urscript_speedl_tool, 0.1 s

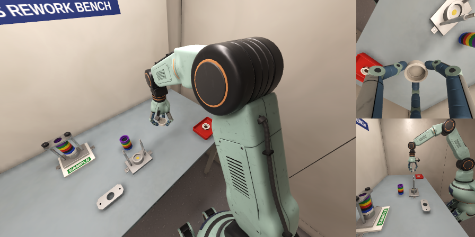R -82 484 465, 0 100 2, -85 -1 53, 44, tips 0 -29 146, 26 15 146, -27 16 146. Base. Camera 1515, 0 70 71, 100 0 0

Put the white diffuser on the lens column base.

speedl(in_tool([0.230, 0.043, -0.071, 0.04, -0.05, 0.34]), a=5)
rq_move(202)
set_thumb([0.000, 0.000, 0.000])
set_index([0.000, 0.000, 0.000])
set_middle([0.000, 0.000, 0.000])
set_base([0.000, 0.000, 0.00])
